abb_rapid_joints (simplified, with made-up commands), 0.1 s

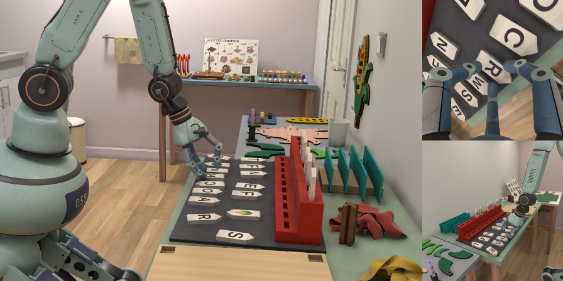R joints -15 13 143 26 -16 162, 366 88 774, 45 4 -89, -89 -9 -46, 39, tips 0 -27 146, 24 14 146, -24 14 146. Torso joints 155. Base. Camera 527 -1133 1204, -12 95 -27, 99 13 2
MoveAbsJ [-15.2,13.3,143.3,26.0,-16.1,161.5], v10, fine, tool0;
g_MoveTo 38.8;
Set_thumb [0.0,-27.2,146.3];
Set_index [23.8,14.1,146.4];
Set_middle [-23.6,13.7,146.2];
Set_torso [155.5];
Set_base [0.0,0.0,0.0];

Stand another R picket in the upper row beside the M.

MoveAbsJ [-15.2,14.3,143.3,24.6,-17.0,163.0], v60, fine, tool0;
g_MoveTo 39.2;
Set_thumb [0.0,-26.9,146.4];
Set_index [23.9,13.5,146.5];
Set_middle [-23.8,14.5,146.2];
Set_base [-0.1,0.0,0.0];
